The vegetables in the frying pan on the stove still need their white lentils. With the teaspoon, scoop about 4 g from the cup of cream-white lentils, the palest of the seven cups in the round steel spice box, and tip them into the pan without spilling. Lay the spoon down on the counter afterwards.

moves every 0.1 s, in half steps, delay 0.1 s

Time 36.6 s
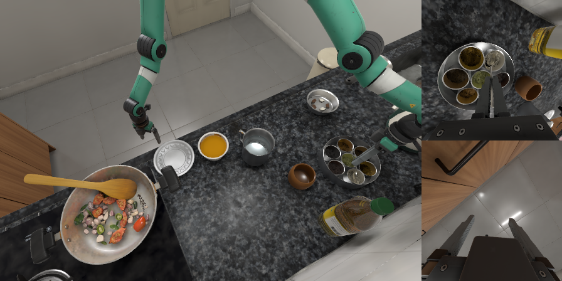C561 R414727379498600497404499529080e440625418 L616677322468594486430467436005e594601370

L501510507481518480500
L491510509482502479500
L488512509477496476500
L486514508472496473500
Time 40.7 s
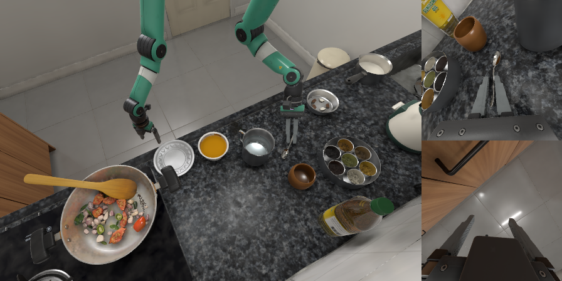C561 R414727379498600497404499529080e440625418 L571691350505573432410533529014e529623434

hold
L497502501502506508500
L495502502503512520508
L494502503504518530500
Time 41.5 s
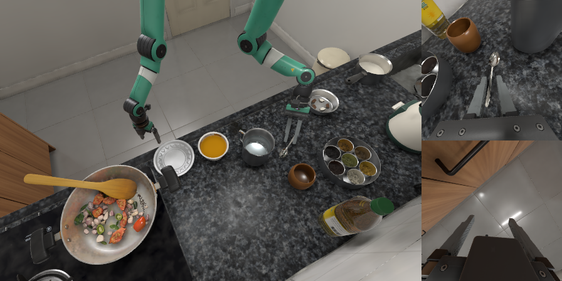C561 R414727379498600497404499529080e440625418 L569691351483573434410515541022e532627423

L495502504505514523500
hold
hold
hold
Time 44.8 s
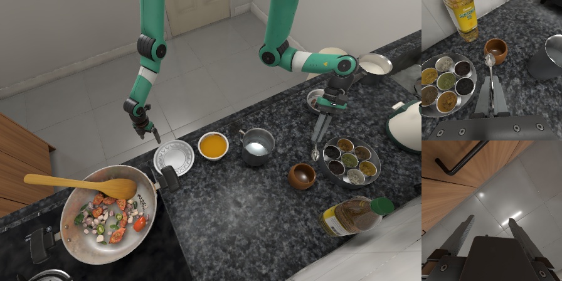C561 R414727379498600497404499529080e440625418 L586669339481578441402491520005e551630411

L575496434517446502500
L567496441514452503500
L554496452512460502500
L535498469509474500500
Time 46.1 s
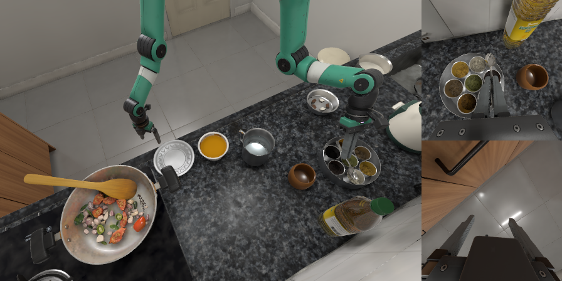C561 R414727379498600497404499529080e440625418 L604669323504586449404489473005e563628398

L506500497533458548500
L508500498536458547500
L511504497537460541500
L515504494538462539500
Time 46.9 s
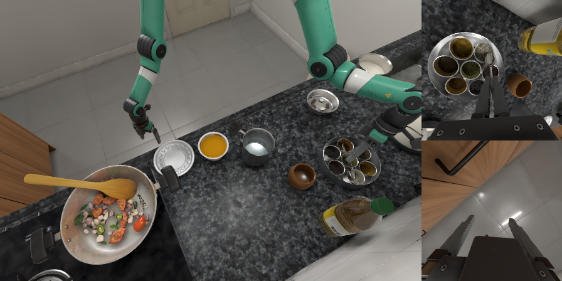C561 R414727379498600496404499529080e440625418 L608670322475595480438469428005e583614377

L508514490518476530500
L504520493512484520500
L502524496505492507500
L505524498496502495500
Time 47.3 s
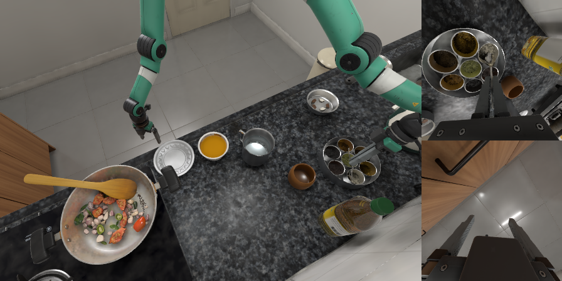C561 R414727379498600496404499529080e440625418 L610673320459590486456468416005e594600369

L512518495491506488500
L515512494488508484500
L512508495488506484500
L509508496488506484500
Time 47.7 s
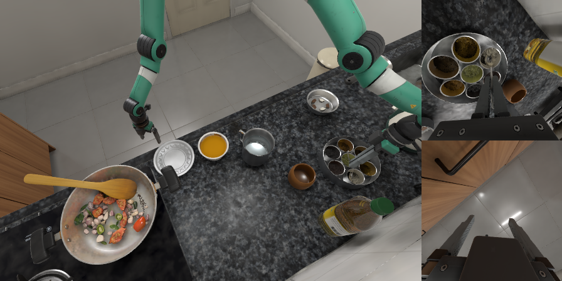C561 R414727379498600497404499529080e440625418 L611676319463592484453467418005e594601369

L507510499486506483500
L503516506477514476500
L500522516469524465500
L496524523468532459500
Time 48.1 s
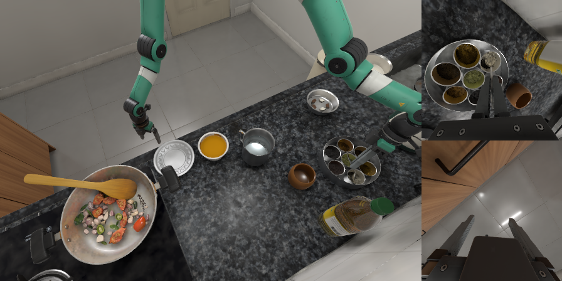C561 R414727378498600497404499529080e440625418 L613677319473593477446465423005e588609375

L497520521471534457500
L500512516477528460500
L500508512481522464500
L500508509482516470500
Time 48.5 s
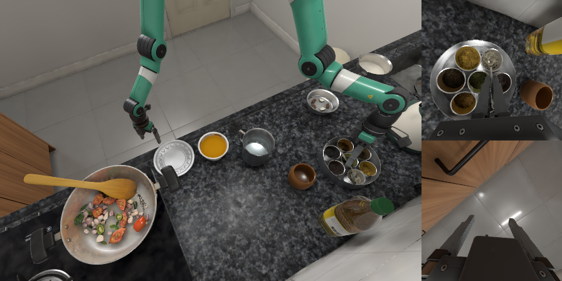C561 R414727379498600497404499529080e440625418 L613681322490593464425469442005e576622387

L502508505483516472500
L502504505482518470500
L502498505479520463500
L497490510472522459500
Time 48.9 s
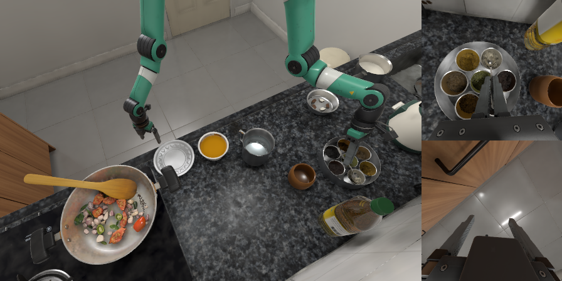C561 R414727379498600497404499529080e440625418 L613682324503589455414479453005e568626394

L494482515468520459500
L497478514467518468500
L502478508470518479500
L509480500473518487500
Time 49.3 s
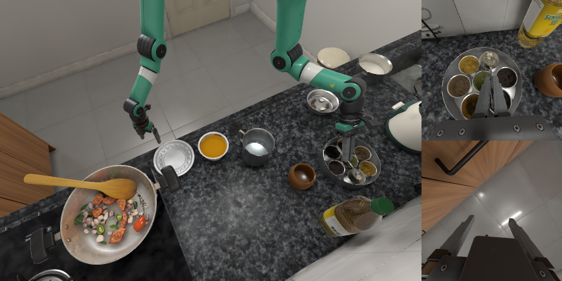C561 R413727379498600497404499529080e440625418 L612680326516578439406493467005e558630405

L510482499474516493500
L507488499482510495500
hold
hold
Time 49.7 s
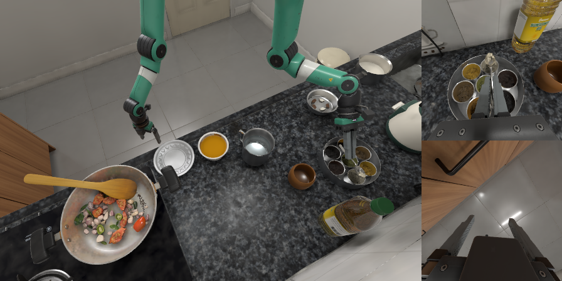C561 R414727379498600497404499529080e440625418 L613677326514566427403495477005e556630407

hold
hold
hold
hold
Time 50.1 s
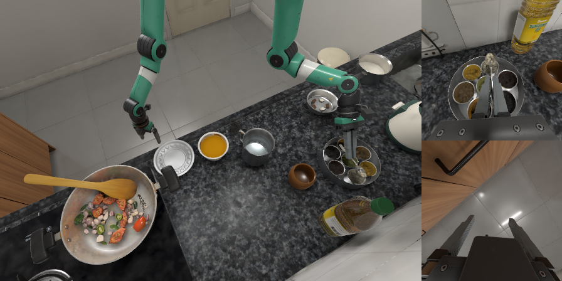C561 R414727379498600497404499529080e440625418 L614676326514566426403495477005e556630407

L491494500500502500500
L479486497500504500500
L460476494500510500500
L444466490500514500500
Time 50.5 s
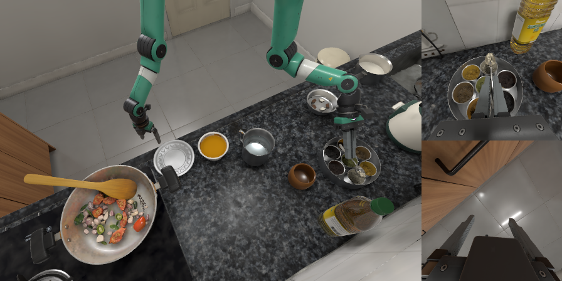C561 R414727379498600497404499529080e440625418 L612675326513566426403495478005e556630408

L424454485497518501500
L405444482499522502500
L384436479499526502500
L369432476500530500500
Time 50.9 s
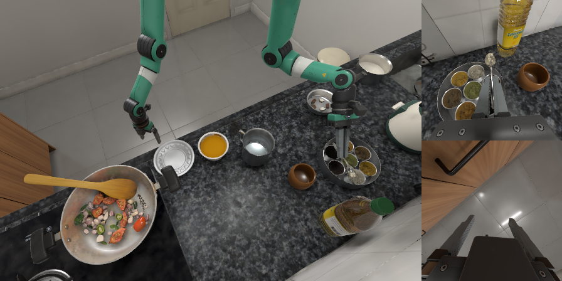C561 R414727379498600497404499529080e440625418 L600668324507566425401495487005e551630411

L361432474499532502500
L358432472499534502500
L356436471499536502500
L354440470499536502500
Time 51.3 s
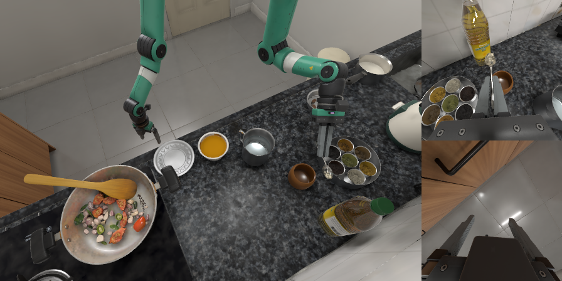C561 R413727379498600497404499529080e440625418 L577657319494566425400496505005e549630414

L353444469499536502500
L351446468499534502500
L352450466499534502500
L350454465499536502500
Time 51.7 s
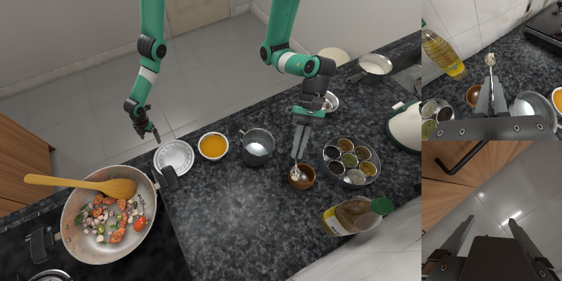C561 R414727379498600497404499529080e440625418 L552647314479566428403496525005e551630412

L348460464499536502500
L347462463499536502500
L347466463501536503500
L347470463501536503500
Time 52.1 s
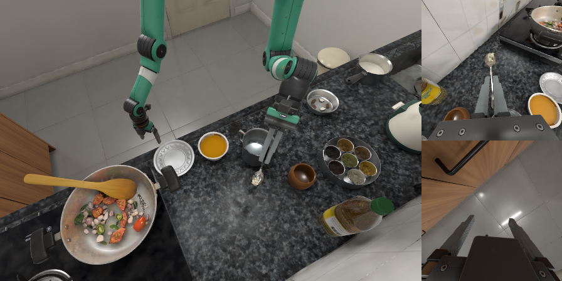C561 R414727379498600497404499529080e440625418 L526639308465566433410496544005e551629400

L347474463501536503500
L347478463499534502500
L348480462499534502500
L349484460500534500500
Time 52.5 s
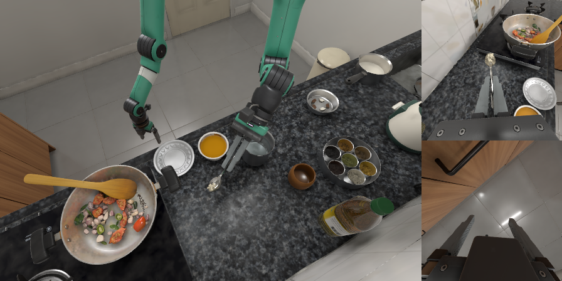C561 R414727379498600497404499529080e440625418 L500635302451566443421495561005e544626386

L349486460500534500500
L350488461499534502500
L362492465499530502500
L379494467499526502500
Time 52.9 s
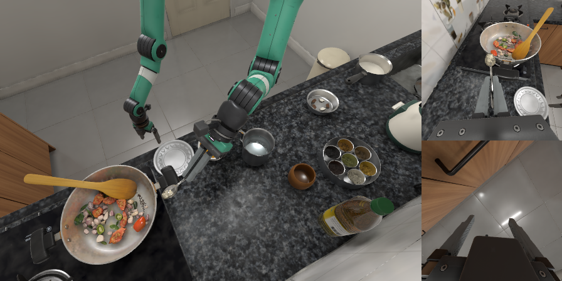C561 R413727379498600497404499529080e440625418 L474633295441566454435495576006e533617372

L403496474499520502500
L427496480499516502500
L452498487500512500500
L471498491
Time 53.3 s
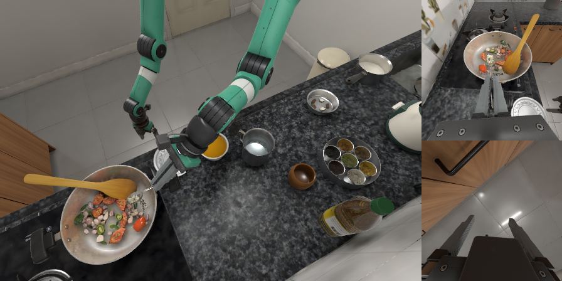C561 R413727379498600497404499529080e440625418 L455632290435566462446495584006e524607364

L485500494
hold
L498500499
hold
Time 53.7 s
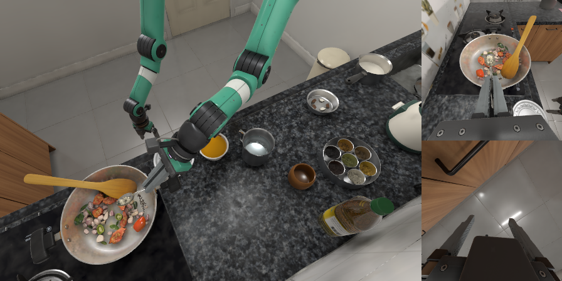C561 R414727379498600497404499529080e440625418 L451632289434566464449495586005e522604362

hold
hold
L487502502516484509500
L474504506535466519500
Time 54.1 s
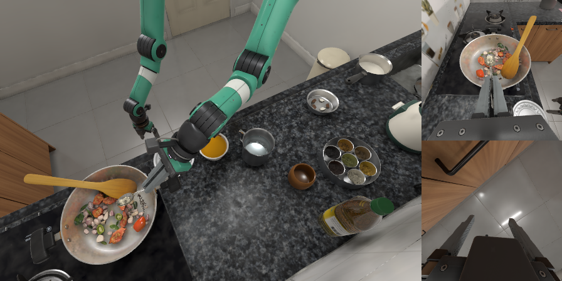C561 R414727379498600497404499529080e440625418 L451632289434566464449495586005e522604361

L457510508556444531500
L447516509570430539500
L443522508582418545500
L443526505589412549500
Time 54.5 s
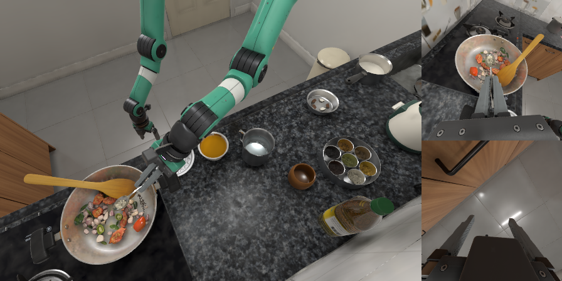C561 R414727379498600497404499529080e440625418 L445633290433566464431464563006e519602362

L451520502594408550500
L457508499594408550500
L468490492590410548500
L474478485587416546500
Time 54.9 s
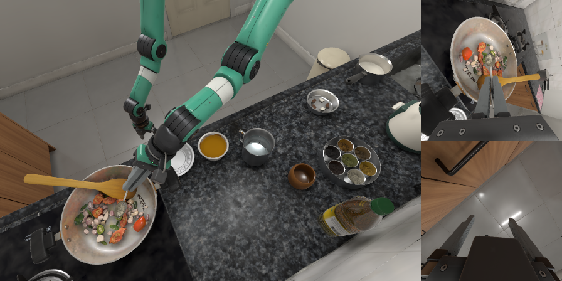C561 R414727379498600497404499529080e440625418 L436637290433565464432427492006e514597361

L481472480578424541500
L487474479569432536500
L492480482553448529500
L494486485537462520500
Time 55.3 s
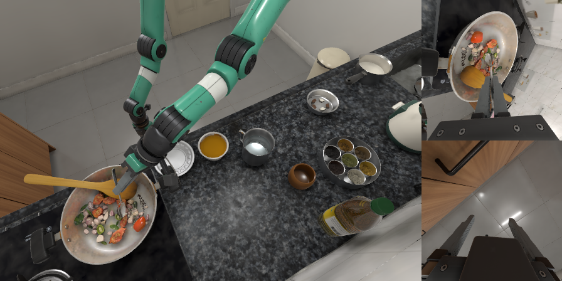C561 R414727379498600497404499529080e440625418 L432633288433566465470433432005e510590357

L498492492519480511500
hold
L501498498502498501500
hold
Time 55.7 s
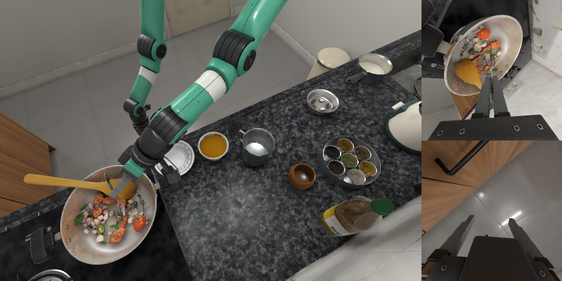C561 R414727379498600497404499529080e440625418 L431631286433565464488443418005e509586356

L500500500
L502498501498502499500
L512482511486514492500
L530466524471528486500
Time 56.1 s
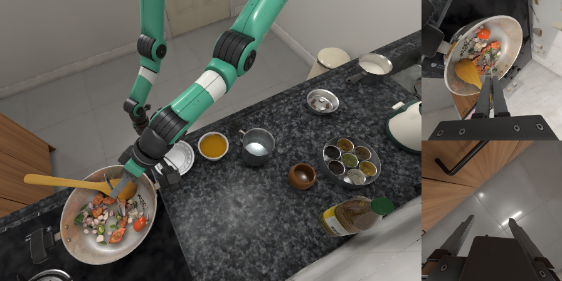C561 R414727379498600497404499529080e440625418 L432631286433566464488443419005e509586356

L559460537455542478500
L586468543446548470500
L619484545442548464500
L646500546440544460500
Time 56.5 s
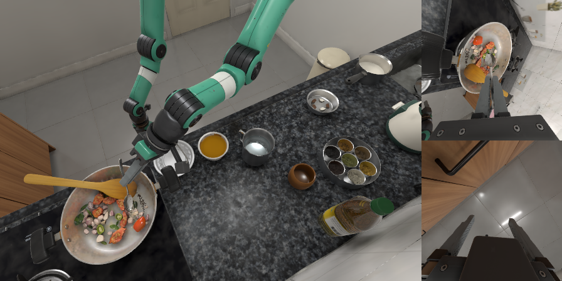C561 R414727379498600497404499529080e440625418 L442625292434565462462428442005e515599361

L667516544444540457500
L677528543446538452500
L683536537450538450500
L685542534452538446500
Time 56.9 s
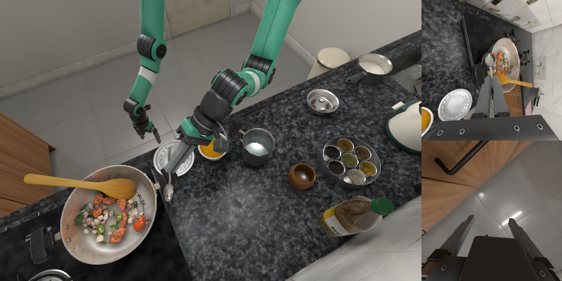C561 R414727379498600497404499529080e440625418 L471627299441567455434428480005e529615371

L689544531455538445500
L691544530458538443500
L694544529464538441500
L695546528468538439500
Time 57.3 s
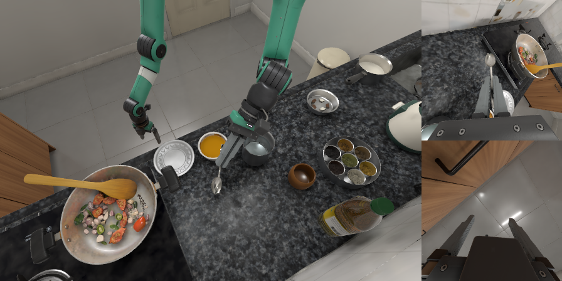C561 R414727379498600497404499529080e440625418 L503634305452571448413452514005e543624383

L690546528477528446500
L682546530489512457500
L674548532499490472500
L667550533506472485500
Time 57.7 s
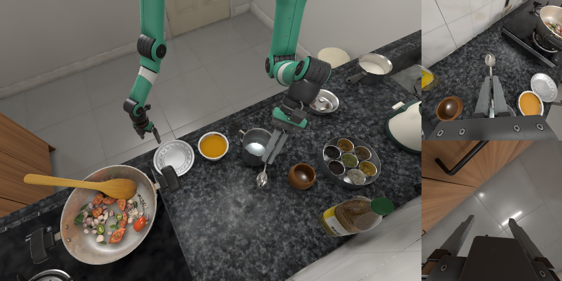C561 R414727379498600497404499529080e440625418 L536642310466576445407482532006e552628392

L663554535509462491500
L660556533512458495500
L658560532512458495500
L658562532512458495500
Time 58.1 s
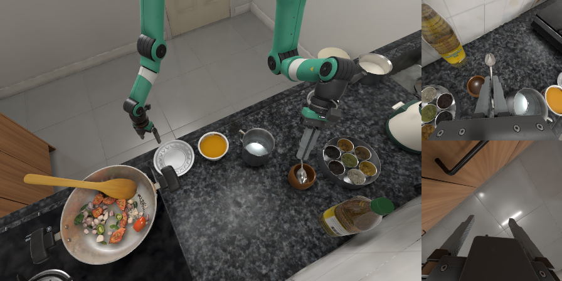C561 R414727379498600497404499529080e440625418 L563651316481580443402485511006e555629399

L657566530512458495500
L655568529512458495500
L635564524509462496500
L612554521509470496500
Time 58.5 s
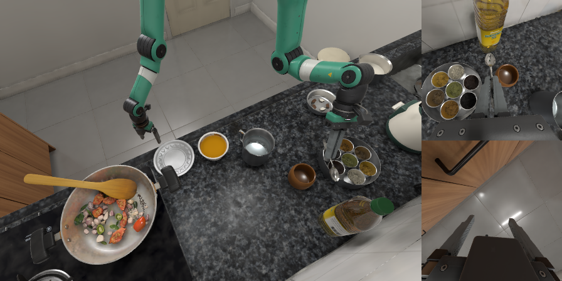C561 R414727379498600497404499529080e440625418 L590662321496584446402486486006e559629400

L576538515506478497500
L551524507504486497500
L528514504
hold
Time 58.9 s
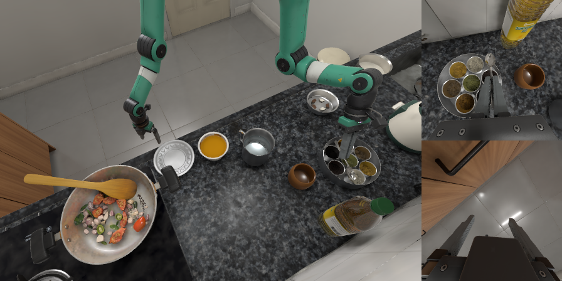C561 R414727379498600497404499529080e440625418 L603668323504586449404488473006e562628399

hold
hold
L500500500
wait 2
L503498499511478522500
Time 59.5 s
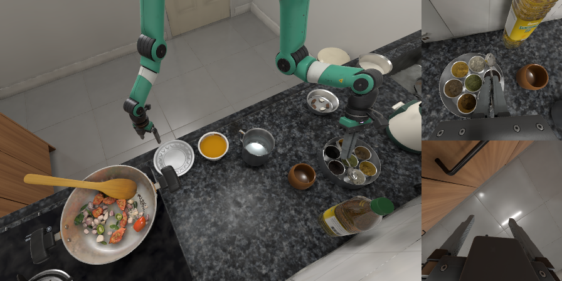C561 R414727379498600497404499529080e440625418 L604669323504586449404489473006e563628398

L503496499522460542500
L506494497531452551500
L507494495536458547500
L507496495537464541500
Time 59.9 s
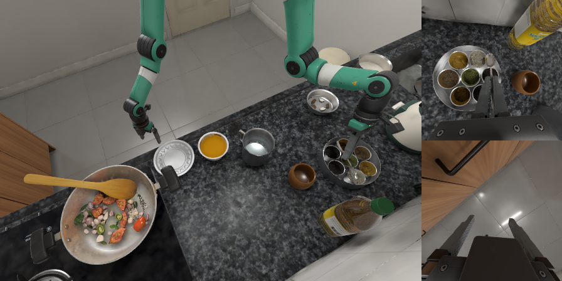C561 R414727378498600496404499529080e440625418 L605668323494591460417473452005e568626392

L511498492539466537500
L516500493536468538500
L516500493533468536500
L508500490524456527500
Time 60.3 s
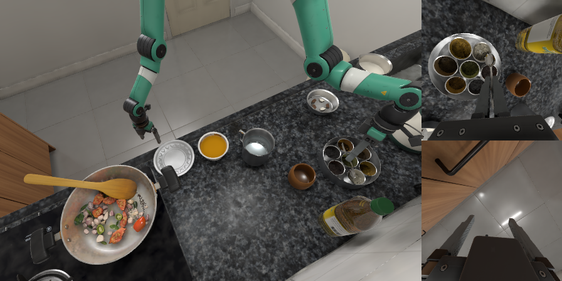C561 R413727379498600496404499529080e440625418 L607668322477595478436469430006e580617380

L494500485516444516500
L486502481512434507500
L486502476511432506500
L491502475512432507500
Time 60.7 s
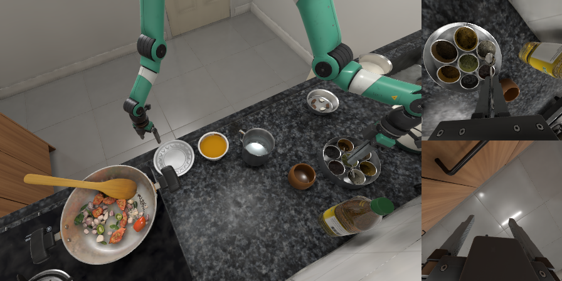C561 R413727379498600497404499529080e440625418 L606668319474595480467472410006e583613376

L497502473511430509500
L498502474509430509500
L503502474508432511500
L507504479505440516500
